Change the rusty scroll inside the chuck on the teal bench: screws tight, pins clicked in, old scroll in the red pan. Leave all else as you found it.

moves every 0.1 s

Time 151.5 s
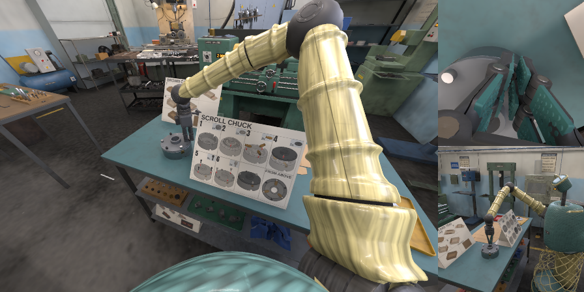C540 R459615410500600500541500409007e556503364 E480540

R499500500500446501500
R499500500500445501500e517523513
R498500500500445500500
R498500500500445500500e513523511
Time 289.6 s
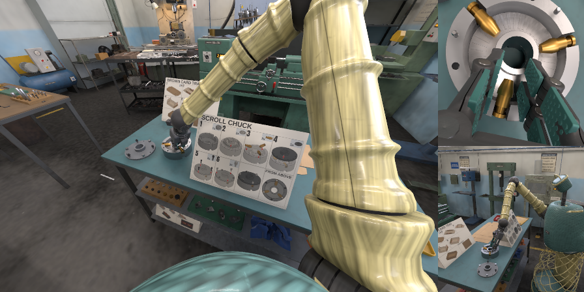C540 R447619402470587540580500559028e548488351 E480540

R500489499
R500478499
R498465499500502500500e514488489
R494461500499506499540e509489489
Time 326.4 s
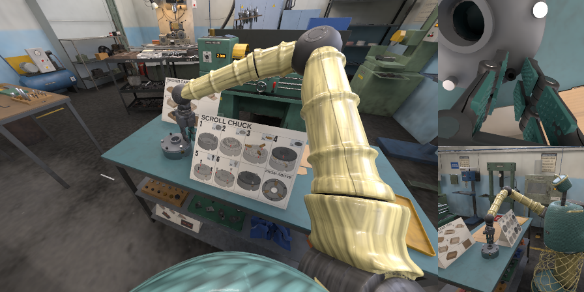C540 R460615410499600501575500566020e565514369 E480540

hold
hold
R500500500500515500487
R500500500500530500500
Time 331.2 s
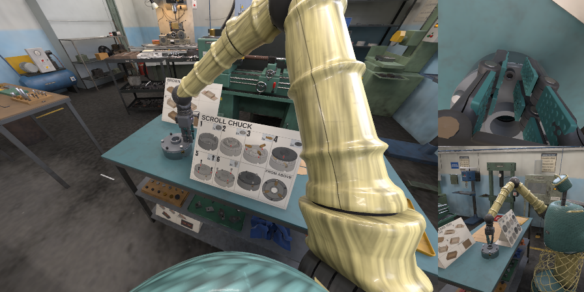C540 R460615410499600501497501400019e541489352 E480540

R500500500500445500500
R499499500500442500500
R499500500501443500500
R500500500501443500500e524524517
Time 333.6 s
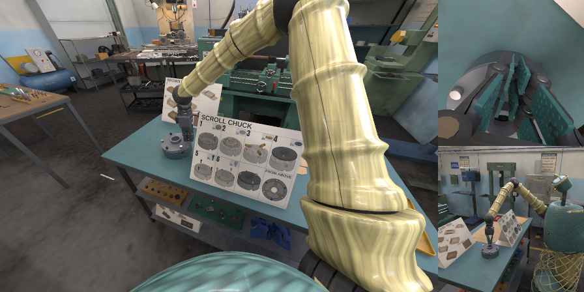C540 R460615410498600501498501400007e541489352 E480540

R501500499500528499500
R501500499500513499500
hold
hold
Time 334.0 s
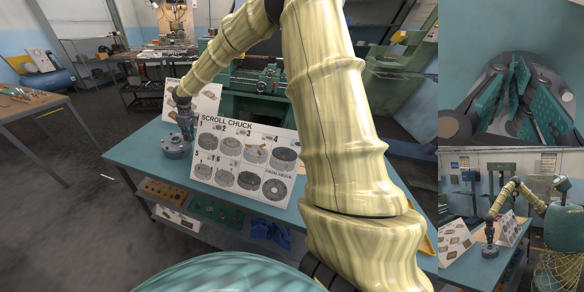C540 R460615410499600501464501407007e536486349 E480540

R500500500500500500500
hold
hold
hold
R500500499500485500512
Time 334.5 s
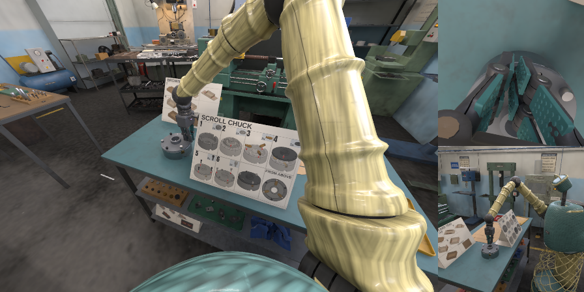C540 R460615410499600501466501406007e536486349 E480540

R500499499500469500500
R501500499500456499500
R500500499500447499500
R499500499500443500500
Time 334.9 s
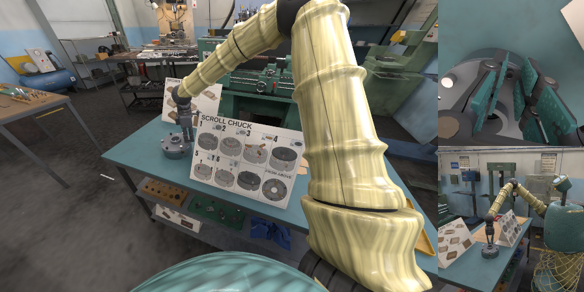C540 R460615410500600501534501406019e545492355 E480540

R500500500500443500500e530524520
R500500500501443500500
R499500500501444500500
R499500499500443500500e521524515
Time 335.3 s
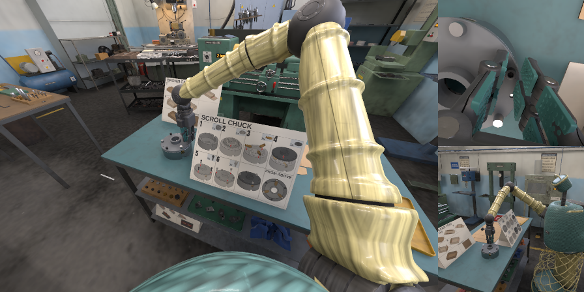C540 R460615410500600501593501463019e556501362 E480540

R500500500500443500500
R500501501500444500500e518524513
R499500500501446500500
R499500499501453500500
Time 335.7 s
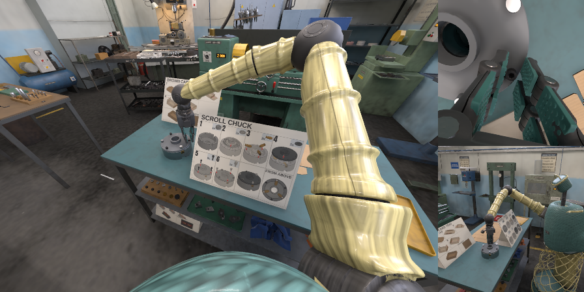C540 R460615410499600501590500543019e563511368 E480540

R500499499500464500488e509514507
R500500500500491500500
R500501500500519500500
R500500499500539500500e491487494
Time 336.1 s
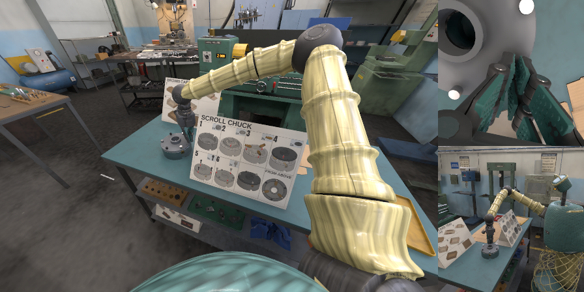C540 R460615410499600501590500544006e564513369 E480540

R500500499499550500500
R500500499499556500500
R500500499499558500500e482478487
R500500499499558500500
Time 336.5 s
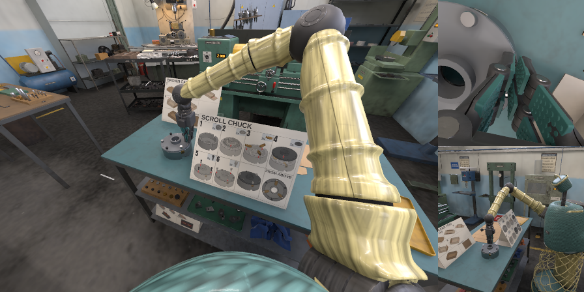C540 R460615410499600501593502464005e559504364 E480540

R500500499499558500500
R500500499499557499500e476477484
R500500499500558499500
R500500499500558499500
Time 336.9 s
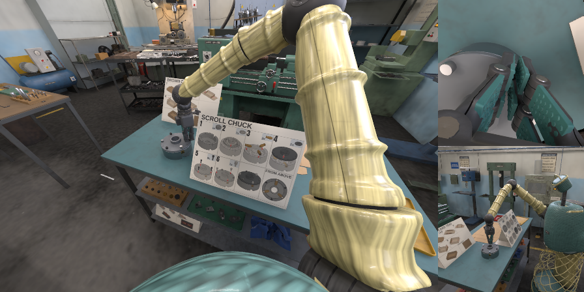C540 R460615410499600501544501410005e549495357 E480540

R500500499499557500500e471479481
R500500499499550500500
R501500499500540499513
R501500499500513499500e492495495
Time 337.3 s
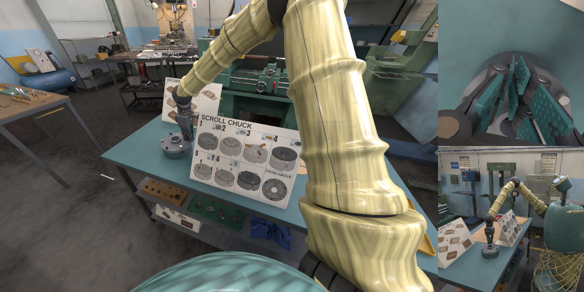C540 R460615410499600501470501405014e538487350 E480540

R500500499500483499500
R501500501500462500500
R500500500501450500500
R499499499501444500500e530522520
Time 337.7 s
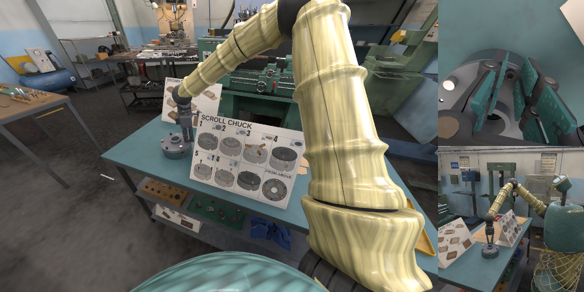C540 R460615410499600501530501405019e545491355 E480540

R499500499501443499500
R500500501500443499500
R500500500500443500500
R500500499500443500500e523525516
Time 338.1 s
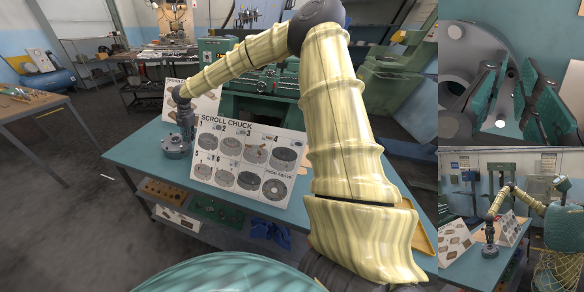C540 R460615410500600501592501460019e556501362 E480540

R500500499501443500500
R500500500501444500500
R499500500500445500500e515522512
R499500500500452500500
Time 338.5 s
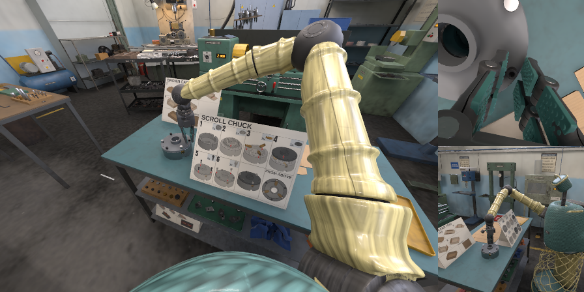C540 R460615410499600501595500531019e563511368 E480540

R500501500500460500500
R500500500500474500500
hold
hold
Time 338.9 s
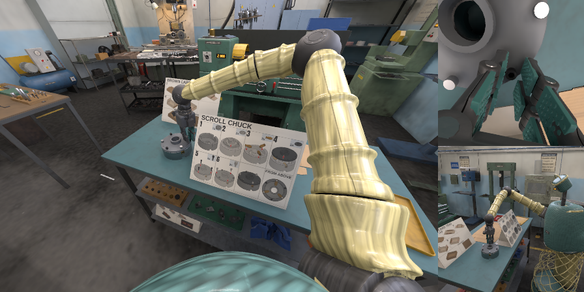C540 R460615410499600500575500566019e566515370 E480540

R500500499500520500481e498495497
R500500499500539500500
R499500499500547500500
R500500499500547500500e488483492
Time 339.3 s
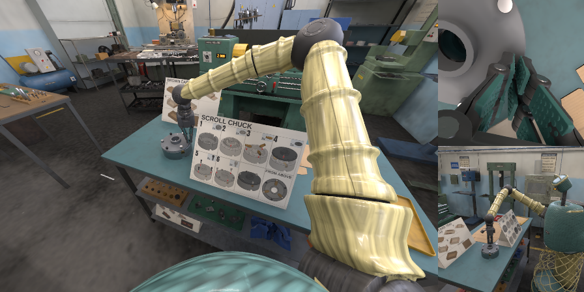C540 R460615410499600501599501517005e563510368 E480540

R500500499499547500500
R500500499499547500500
R500500499500547500500e485482489
R500500499500547500500
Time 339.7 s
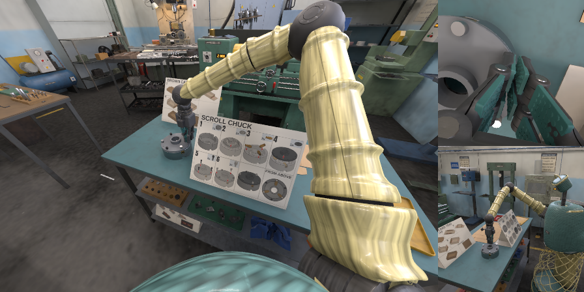C540 R460615410499600501586501449004e557503364 E480540

R500501499499548500500
R500501499499548500500
R500501499499547500500
R500501499500546499500e479483486
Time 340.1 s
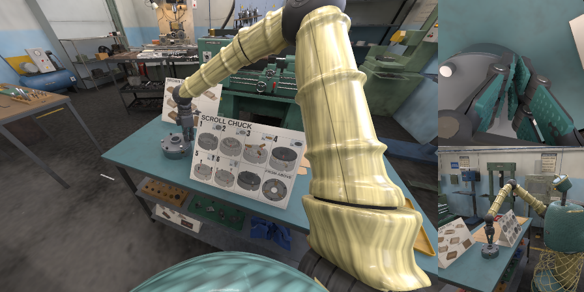C540 R460615410499600501535501406006e549495358 E480540

R500501499500536499500
R500500500500500500500
hold
hold
